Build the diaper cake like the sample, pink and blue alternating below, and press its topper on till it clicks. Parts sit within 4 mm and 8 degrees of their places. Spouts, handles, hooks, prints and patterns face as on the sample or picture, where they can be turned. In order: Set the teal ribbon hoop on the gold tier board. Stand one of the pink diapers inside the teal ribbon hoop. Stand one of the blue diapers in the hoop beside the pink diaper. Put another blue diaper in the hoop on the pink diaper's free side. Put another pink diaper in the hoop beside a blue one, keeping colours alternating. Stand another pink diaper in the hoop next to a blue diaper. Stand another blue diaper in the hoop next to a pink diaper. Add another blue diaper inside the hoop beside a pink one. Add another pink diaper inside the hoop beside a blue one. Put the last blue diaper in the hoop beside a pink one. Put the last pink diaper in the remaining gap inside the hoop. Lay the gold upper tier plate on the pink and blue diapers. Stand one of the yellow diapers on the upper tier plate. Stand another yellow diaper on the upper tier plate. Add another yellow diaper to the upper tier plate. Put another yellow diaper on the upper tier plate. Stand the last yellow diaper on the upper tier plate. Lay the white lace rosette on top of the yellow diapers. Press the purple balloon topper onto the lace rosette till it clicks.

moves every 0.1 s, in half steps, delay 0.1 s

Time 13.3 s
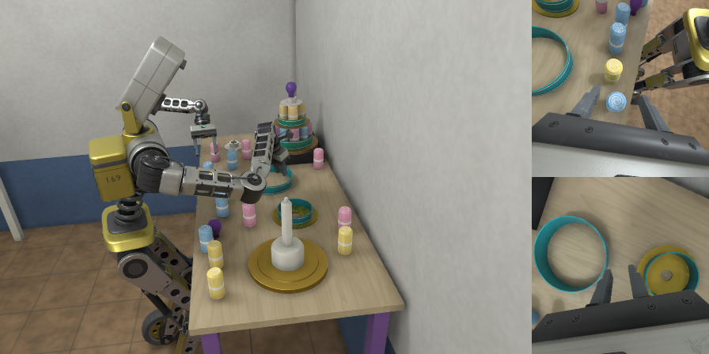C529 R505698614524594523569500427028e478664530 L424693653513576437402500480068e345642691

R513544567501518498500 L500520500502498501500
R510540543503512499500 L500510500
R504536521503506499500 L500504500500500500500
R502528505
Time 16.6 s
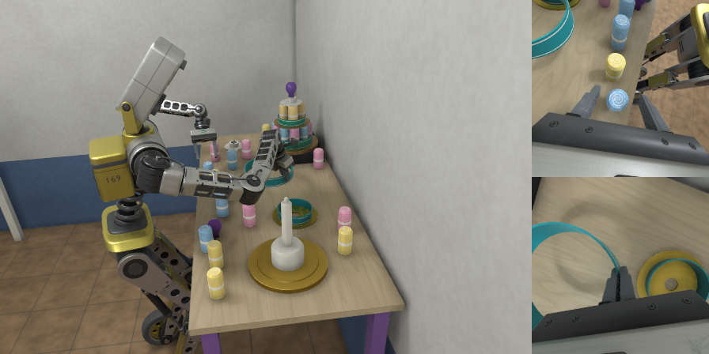C529 R510703611526594523568500426003e476667533 L424697653514577437402500478068e345643691

R518442411499486502500
R518442411500486500500
R518442411500486500500
R518442411499486502500
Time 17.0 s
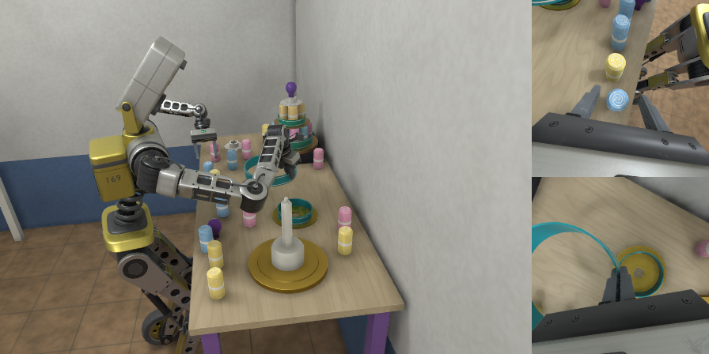C529 R514690592523594526575499434003e480662515 L424697653514577437402500478068e345643691

R518442411499486502500
R518444411500486500500
R517444413500486500500
R517442413500486500500
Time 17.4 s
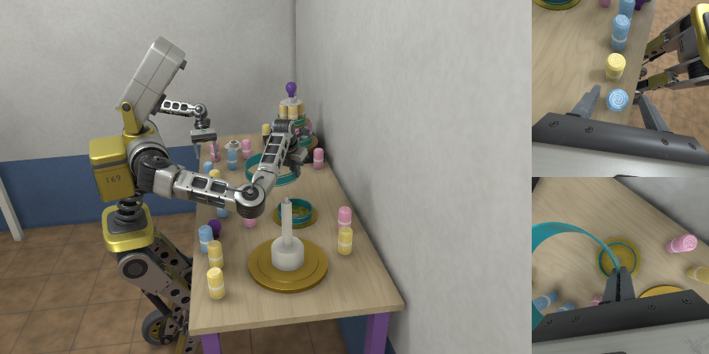C529 R518677572520594528582499443003e479657499 L424697653514577437402500478068e345643691

R518442411499486502500
R518442411499486502500
R518442411500486500500
R518442411500488500500e482466455
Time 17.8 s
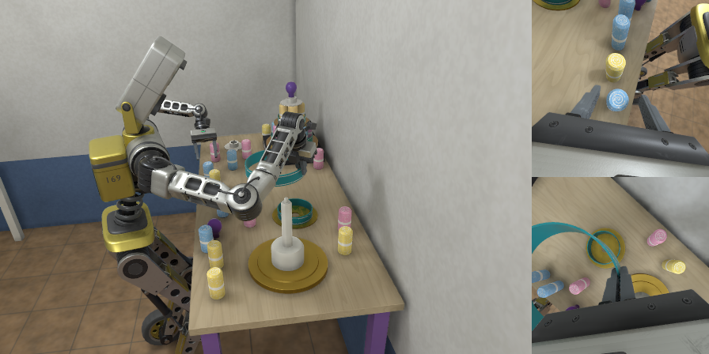C529 R521664552516594530588500453003e476650488 L424697653514577437402500478068e345643691

R517442413500488500500e482452458
R517442413500486500500e481450464 Le500498500
R518444411500486500500e484452472
R518446411499486502500e484454479
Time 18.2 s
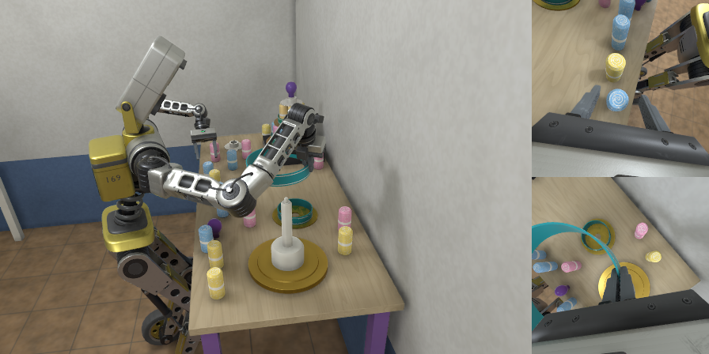C529 R525651533513594532593500462003e472641478 L424697653514577437402500478068e345643691

R517452409500486500500e482452478
R516464410500486500500e486462485
R515496421500488500500e489488487
R513530441500490500500e488508481
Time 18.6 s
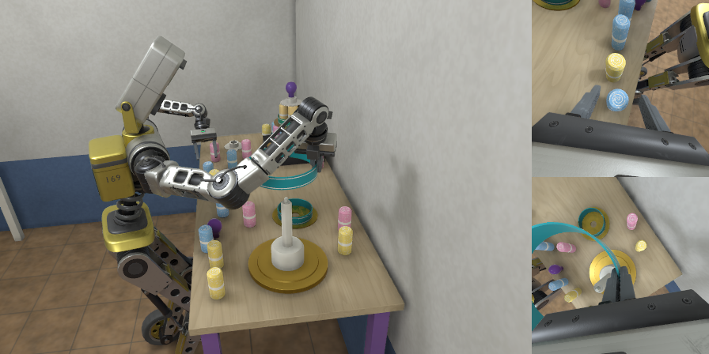C529 R529642513509594533596500473003e468632474 L424697653514577437402500478068e345643691

R509560464498490499500
R504578481498490499500
R501576494
R501566498
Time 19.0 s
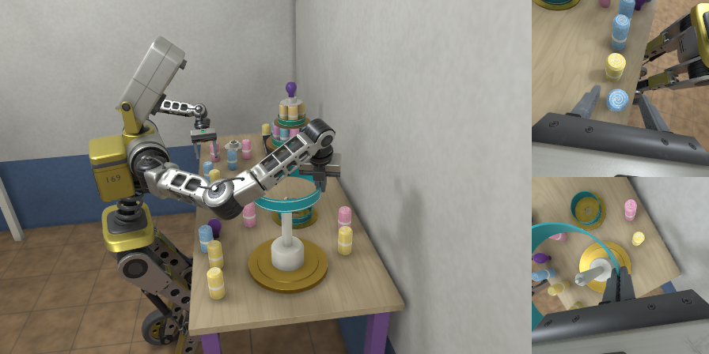C529 R530656506507594533598500480003e465636469 L424697653514577437402500478068e345643691

R500562500
R499562502
R500564500
R500564500
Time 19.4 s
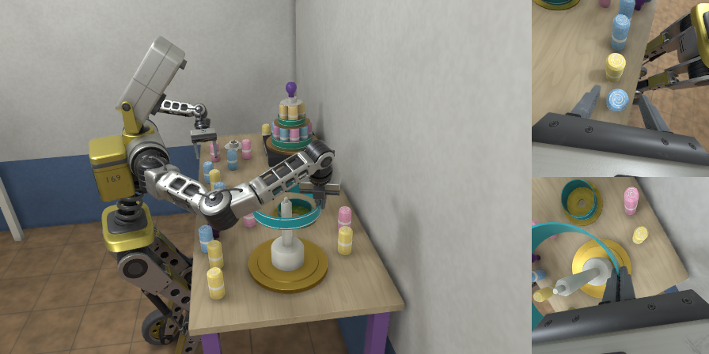C529 R530670506507594533598500480003e462641465 L424697653514577437402500478068e345643691

R498562499
R500560500
R500560500
R500562500
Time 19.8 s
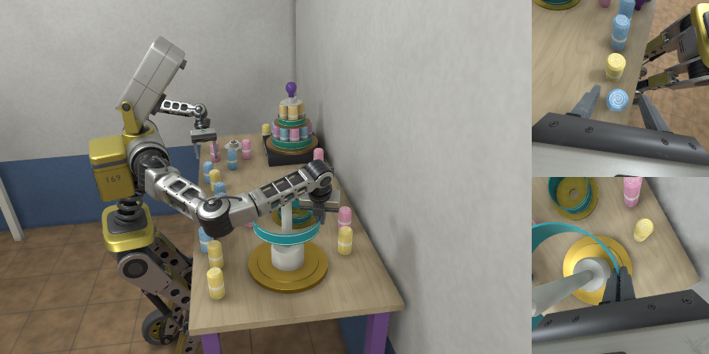C529 R530684506507594533598500480003e460645463 L424697653514577437402500478068e345643691

R500560500
R500552500
R498538499
R498526499
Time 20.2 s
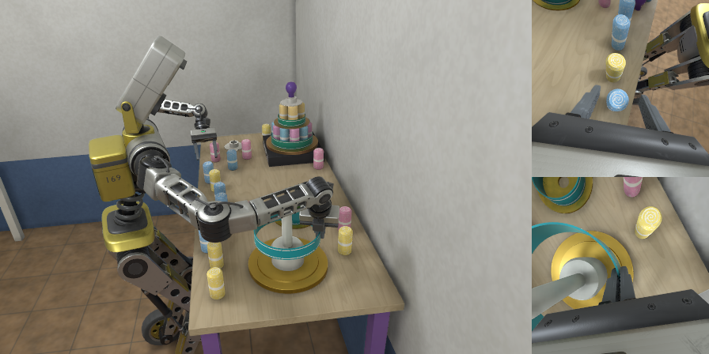C529 R530696506507594533598500480003e459648462 L424697653514577437402500478068e345643691

R500512500
hold
hold
hold
R501508503
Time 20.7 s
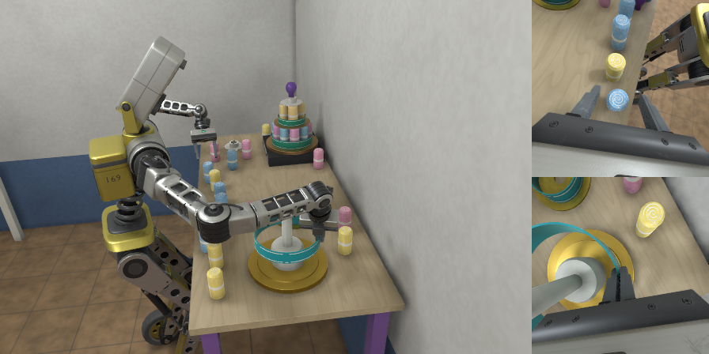C529 R530699506507594533598500480003e459649462 L424697653514577437402500478068e345643691

R501518503
R500526500501500503500
R500528500
R500538500
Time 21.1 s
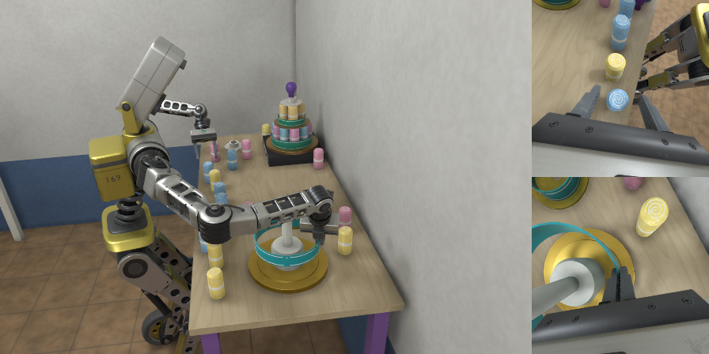C529 R530703506506594533598501480003e459650463 L424697653514577437402500478068e345643691

R500546500
R498550499
R500546500
R500536500
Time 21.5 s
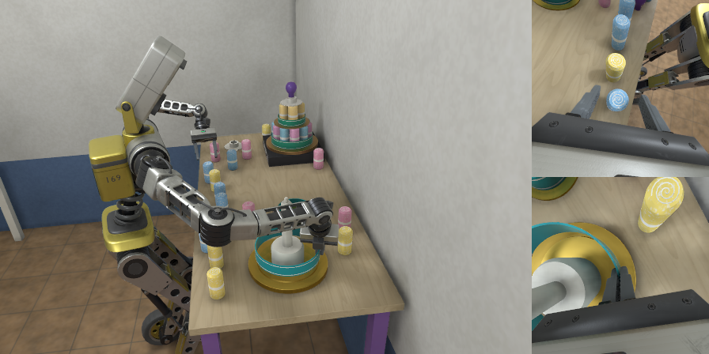C529 R530713506506594533598501480003e459653463 L424697653514577437402500478068e345643691

R500524500
R500516500
R500514500
hold
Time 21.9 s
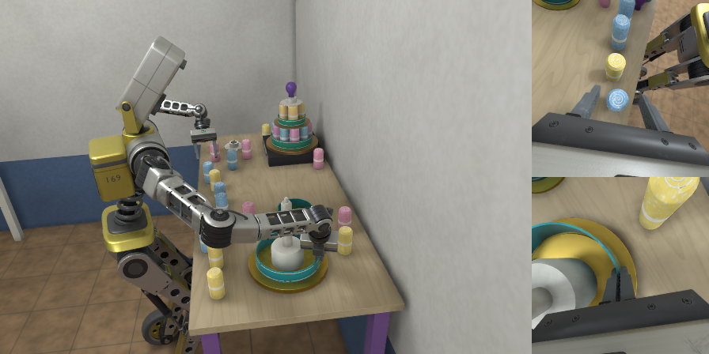C529 R531718506506594533598501480003e460654464 L424697653514577437402500478068e345643691

hold
hold
R499500502500500500514
hold
hold
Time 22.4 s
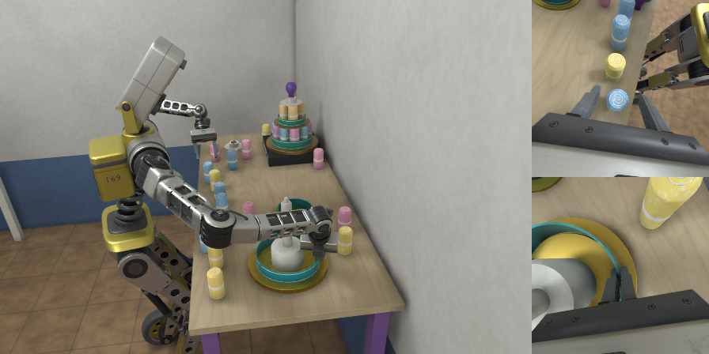C529 R530719506506594533598501480017e460655464 L424697653514577437402500478068e345643691

hold
R501492498
R500474500
R500458500500502500500
R502450501500506500500
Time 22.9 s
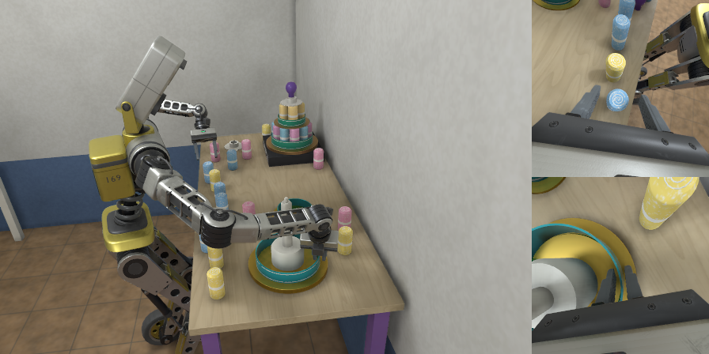C529 R530716506506594533598501480017e460654464 L424697653514577437402500478068e345643691

R509448512499514502540
R519452531497524501540
R530460549497532501540
R535468556497536501518
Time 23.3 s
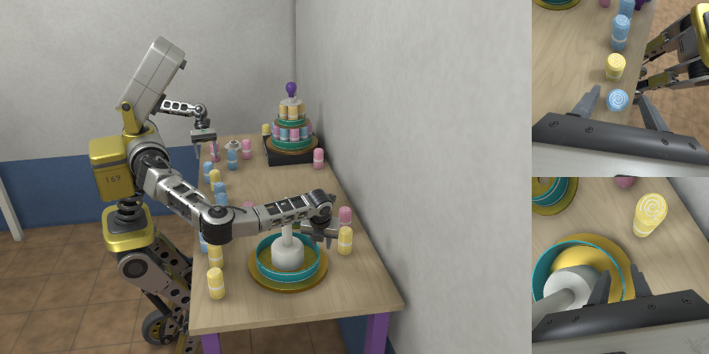C529 R533705509510594532595501469050e461651465 L424697653514577437402500478068e345643691

R537474560497536501500
R536478562497538501500
R536482562497538501500
R536482562497536501500
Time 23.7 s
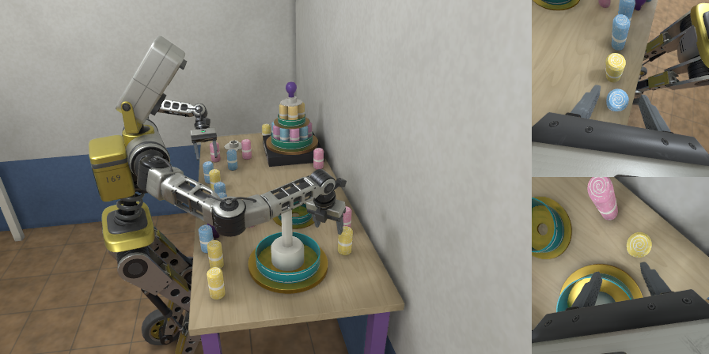C529 R540699522517595526583501444068e468651473 L424697653514577437402500478068e345643691

R538482563499536502500
R536482562499538502500
R536484562496538502500
R536484562497536501500
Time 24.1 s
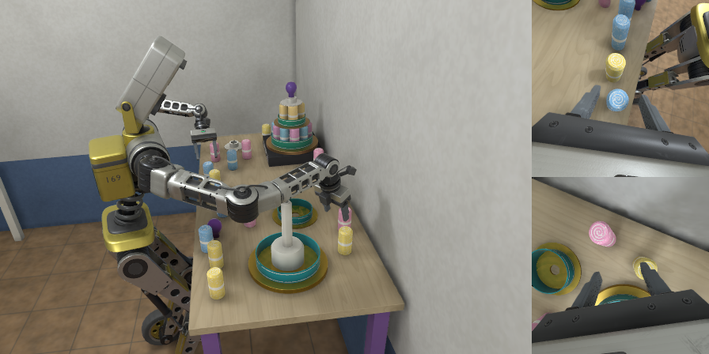C529 R549695536522596519564501423068e476650487 L424697653514577437402500478068e345643691

R534488561499536502500
R533494555499534502500
R527502545499526502500
R516514528500518500500
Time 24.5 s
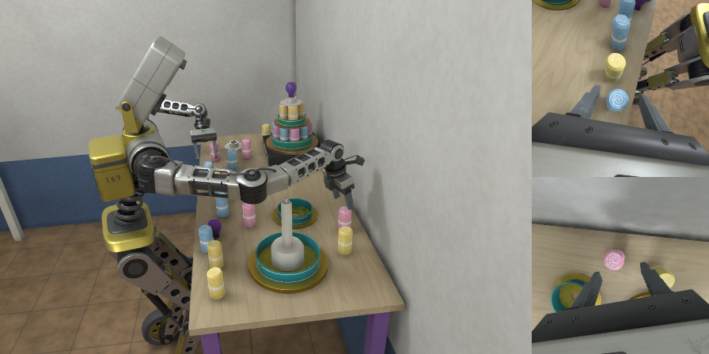C529 R556693549524596511541501409068e482647506 L424697653514577437402500478068e345643691

R508522514500510500500
R502524504
R500518500
hold
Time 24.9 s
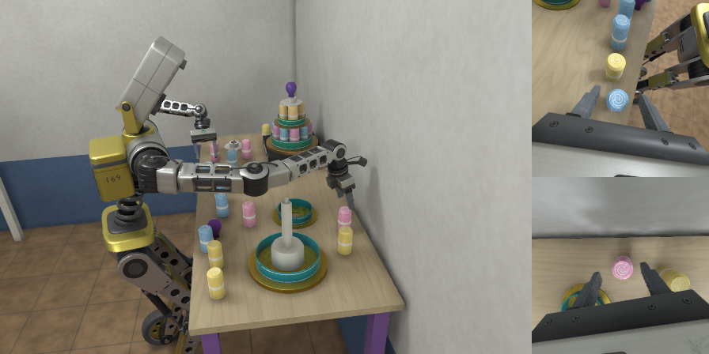C529 R559697553524597509532501405068e482647514 L424697653514577437402500478068e345643691

hold
R500500500
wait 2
R500512500
R500524500
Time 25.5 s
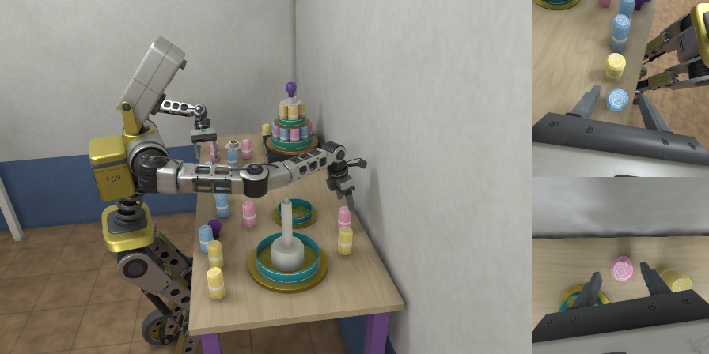C529 R559698553524597509532501405068e482648514 L424697653514577437402500478068e345643691

R501532498500502500500
R503536499
R502532501
R500524500
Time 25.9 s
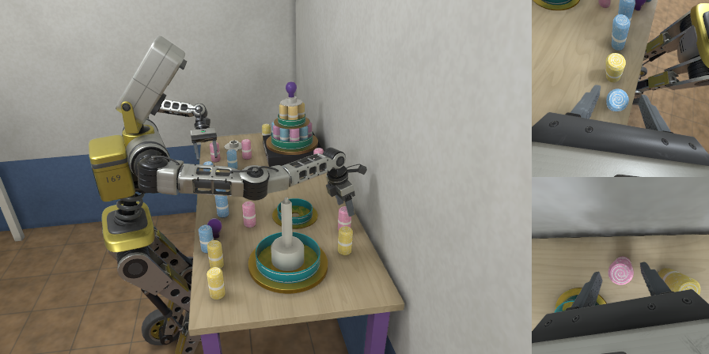C529 R559704553524597509532501405068e482651514 L424697653514577437402500478068e345643691

R500518500
R500514500
hold
R500502500
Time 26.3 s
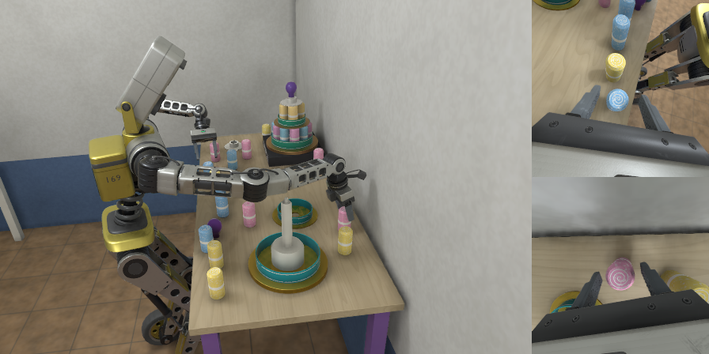C529 R559709553524597509532501405068e482653515 L424697653514577437402500478068e345643691

R500500500500500500473
hold
hold
hold
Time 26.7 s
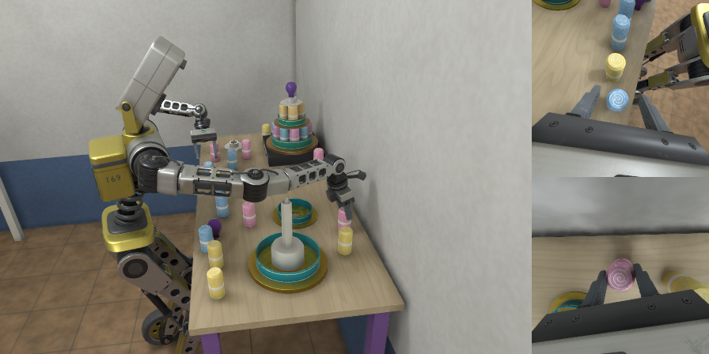C529 R559709553524597509532501405044e482653515 L424697653514577437402500478068e345643691

R500498500
R500484500500500500497
R498466499500498500500
R496448495500490500500
R493434489500480500500
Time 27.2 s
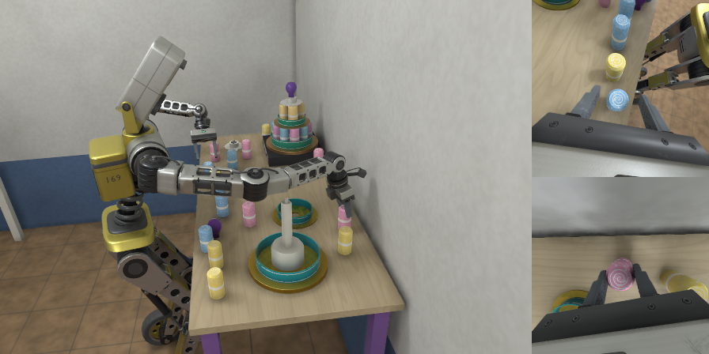C529 R559706553524597509532500405044e482651514 L424697653514577437402500478068e345643691

R481428473500470500500
R466430458500464500500
R456440443500464500500
R451450436500464500500
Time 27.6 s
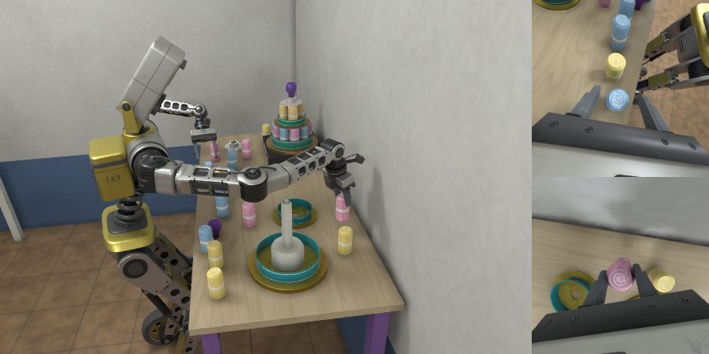C529 R554691548522597513551500414044e481646503 L424697653514577437402500478068e345643691

R450460430499464502500
R446466428501464503500
R446468428501464503500
R445470427500462500500
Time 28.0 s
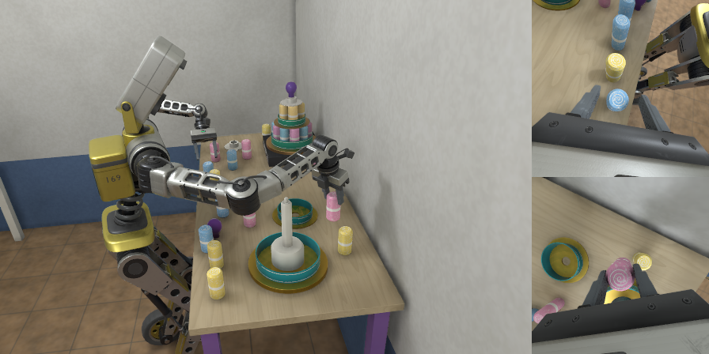C529 R543681533518597519572500431044e475644484 L424697653514577437402500478068e345643691

R445470427500462500500
R447472427499464502500
R451478433501468503500
R457486441502472501500
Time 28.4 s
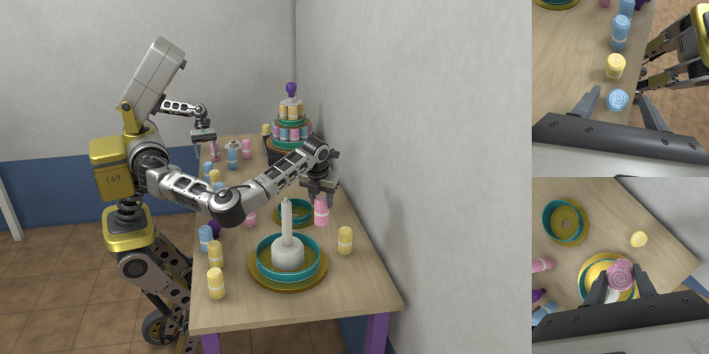C529 R532674516512597523589500454044e466643469 L424697653514577437402500478068e345643691

R469500457500480500500
R482514476499486502500
R492520491
R498520499
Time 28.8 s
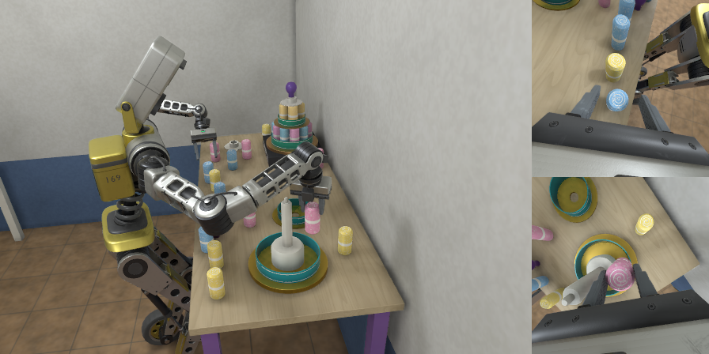C529 R524674507508597525595500469044e459643462 L424697653514577437402500478068e345643691

hold
hold
R500500500
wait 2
R501510498
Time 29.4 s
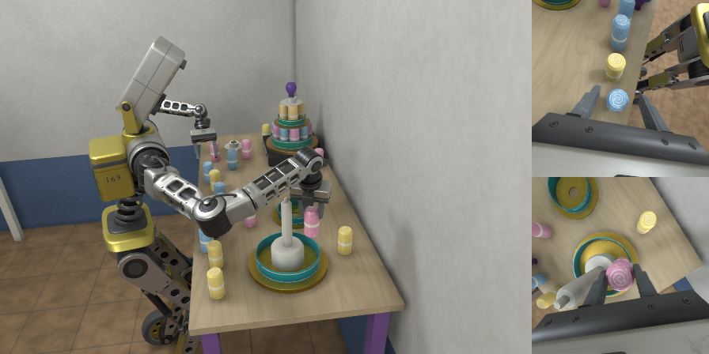C529 R524676507507597525595501470044e458643461 L424697653514577437402500478068e345643691

R501520498
R500526500
R500530500
R500540500
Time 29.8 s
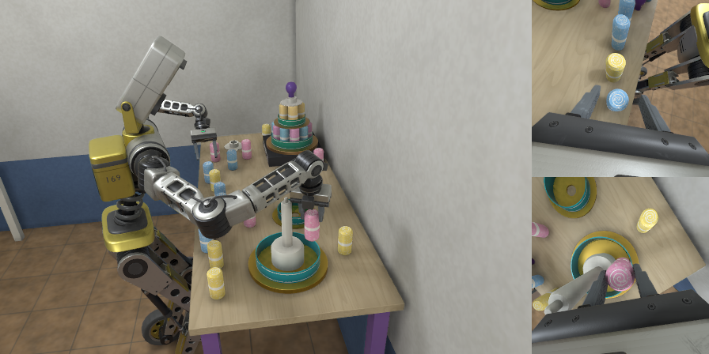C529 R524680507507597525595501470044e458644461 L424697653514577437402500478068e345643691

R500550500
R500554500
R500554500e494502494
R500554500
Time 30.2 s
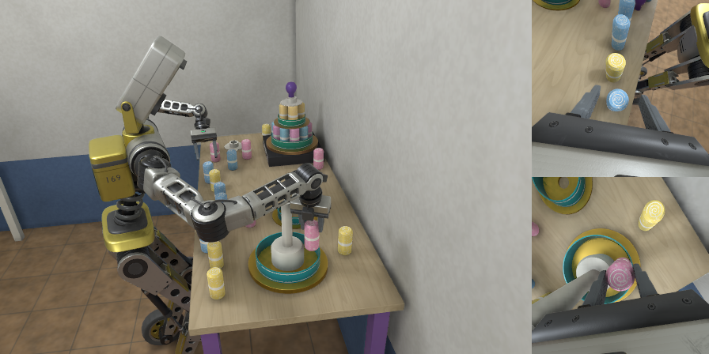C529 R524690506507597525595501470044e457646460 L424697653514577437402500478068e345643691

R500548500
R500540500
R500528500
R500520500
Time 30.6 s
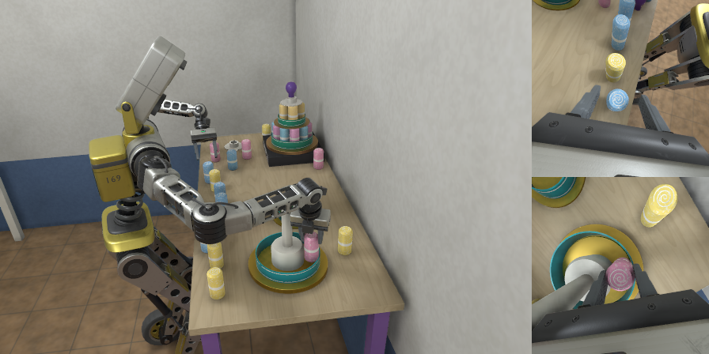C529 R524701507507597525595501470044e456647460 L424697653514577437402500478068e345643691

R500514500
R500508500
hold
hold
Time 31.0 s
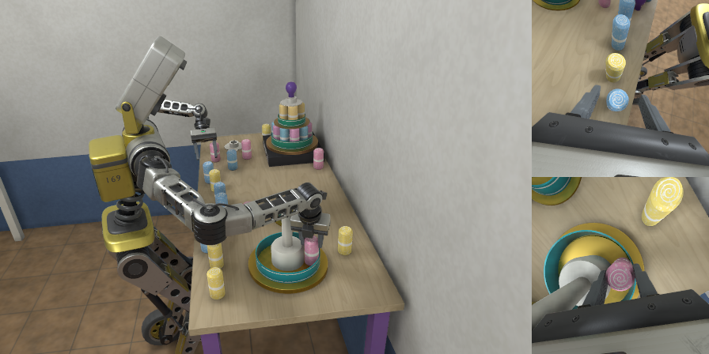C529 R524704507507597525595500470044e456648460 L424697653514577437402500478068e345643691

R500502500500500500507 L500512500
R500500500 L500524500
R500488500 L500532500
R500470500 L501536498
